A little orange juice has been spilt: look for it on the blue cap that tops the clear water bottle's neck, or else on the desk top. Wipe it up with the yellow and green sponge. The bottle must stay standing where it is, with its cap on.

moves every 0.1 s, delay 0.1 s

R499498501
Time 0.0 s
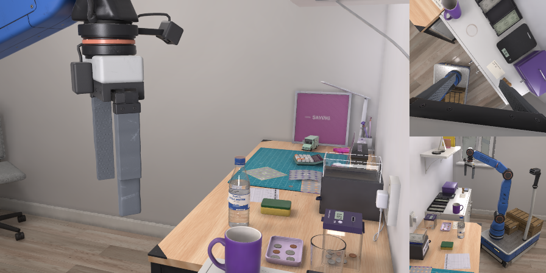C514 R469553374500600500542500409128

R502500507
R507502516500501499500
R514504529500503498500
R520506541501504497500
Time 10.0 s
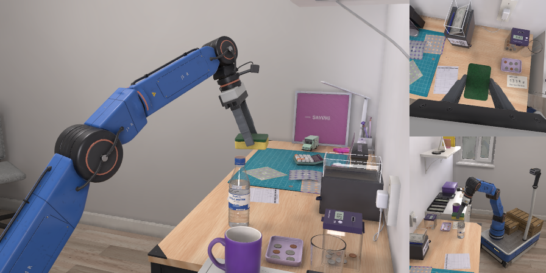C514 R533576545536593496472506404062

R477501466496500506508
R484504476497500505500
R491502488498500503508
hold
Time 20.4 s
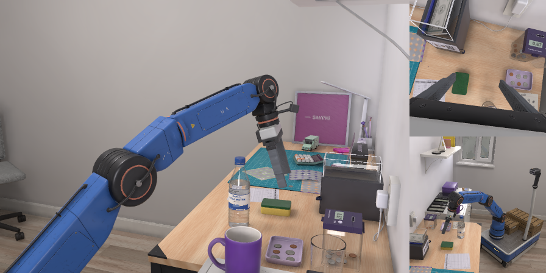C514 R561606543530595491472500404128

hold
hold
hold
hold
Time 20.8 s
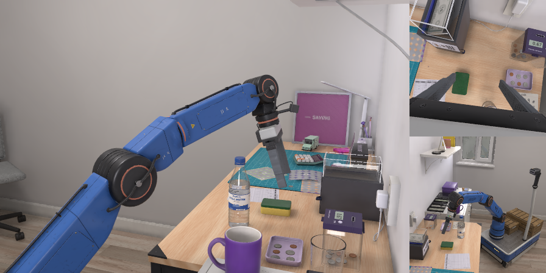C514 R561606543530595491472500404128

done
